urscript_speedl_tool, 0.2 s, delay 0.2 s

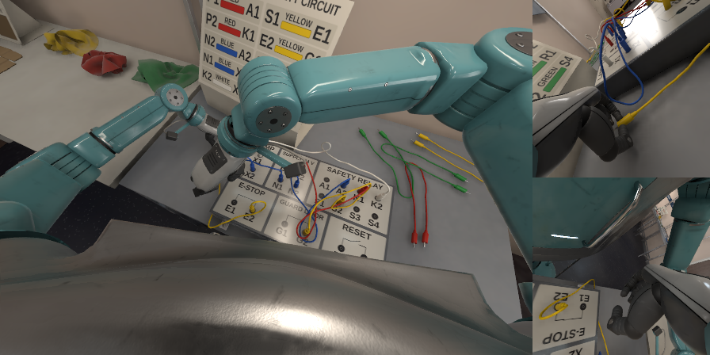R -92 349 159, -5 97 24, -87 7 -48, 11, tips 17 29 106, 18 66 108, 7 44 74. L -147 524 375, 0 100 0, -100 0 5, 1, tips 18 -35 105, 19 -58 107, 7 -44 70. Base. Camera 1354, 0 90 44, 100 0 0

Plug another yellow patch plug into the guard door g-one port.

speedl(in_tool([-0.059, 0.035, -0.022, 0.01, -0.26, -0.18]), a=5) # right
rq_move(226) # right
set_thumb([0.000, 0.000, 0.000]) # right
set_index([0.000, 0.000, 0.000]) # right
set_middle([0.000, 0.000, 0.000]) # right
speedl(in_tool([0.067, 0.048, -0.077, -0.20, 0.54, 0.04]), a=5) # left
rq_move(255) # left
set_thumb([-0.001, -0.007, -0.004]) # left
set_index([0.000, 0.006, -0.002]) # left
set_middle([0.000, 0.000, -0.005]) # left
set_base([0.000, 0.000, 0.00])
